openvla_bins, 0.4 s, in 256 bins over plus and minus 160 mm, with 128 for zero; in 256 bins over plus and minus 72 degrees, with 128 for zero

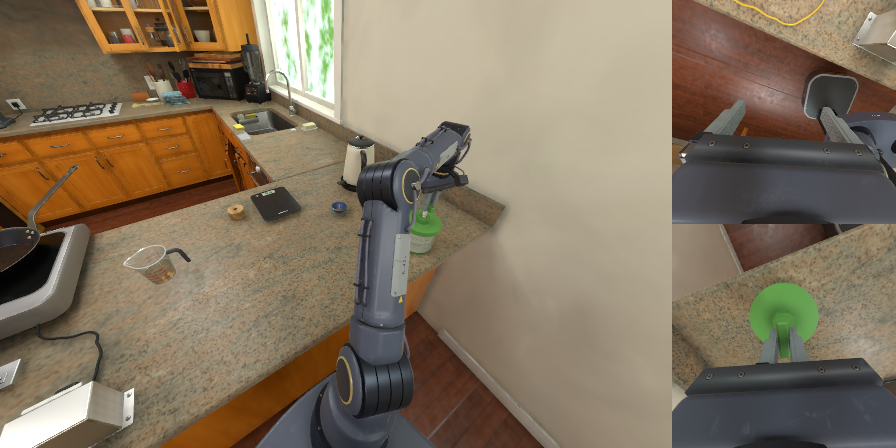R 298 -58 729, 0 75 66, -94 22 -25, 15. L -584 425 92, 0 75 66, 67 -49 56, 110. Base. Head -48 41. Camera 1523, 0 -75 -66

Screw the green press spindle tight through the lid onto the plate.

128 129 128 128 177 171 0 128 128 128 128 128 128 255 128 128 128 128 128
